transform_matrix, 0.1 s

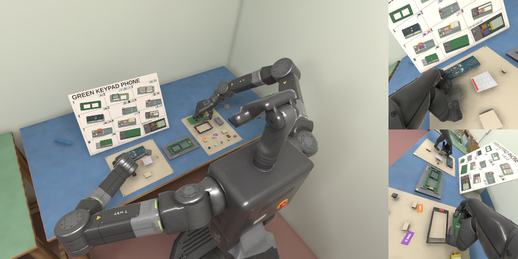R 516 -179 46, 0 0 -100, 35 93 0, 13, tips 17 28 106, 18 67 108, 6 44 74, -10 40 66, -22 39 60. L 448 266 4, 1 -18 -98, -100 -5 0, 25, tips 16 -19 106, 16 -75 108, 6 -44 74, -10 -40 66, -21 -39 59. Base. Camera -212 437 1015, 53 -41 -74, -54 -84 9
right matrix: -0.935 0.355 0.004 0.516 0.355 0.935 -0.003 -0.179 -0.005 -0.001 -1.000 0.046; gripper: 0.013; thumb: 0.017 0.028 0.106; index: 0.018 0.067 0.108; middle: 0.006 0.044 0.074; ring: -0.010 0.040 0.066; little: -0.022 0.039 0.060
left matrix: 0.053 -0.999 0.009 0.448 -0.982 -0.053 -0.179 0.266 0.179 0.001 -0.984 0.004; gripper: 0.025; thumb: 0.016 -0.019 0.106; index: 0.016 -0.075 0.108; middle: 0.006 -0.044 0.074; ring: -0.010 -0.040 0.066; little: -0.021 -0.039 0.059
base: 0.000 0.000 0.000

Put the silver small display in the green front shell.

right matrix: -0.935 0.355 0.004 0.516 0.355 0.935 -0.003 -0.179 -0.004 -0.001 -1.000 0.046; gripper: 0.012; thumb: 0.017 0.027 0.106; middle: 0.006 0.044 0.075; little: -0.021 0.039 0.060
left matrix: 0.053 -0.999 0.009 0.448 -0.982 -0.054 -0.179 0.266 0.179 0.001 -0.984 0.004; gripper: 0.020; thumb: 0.017 -0.023 0.106; index: 0.017 -0.070 0.108; ring: -0.010 -0.040 0.065
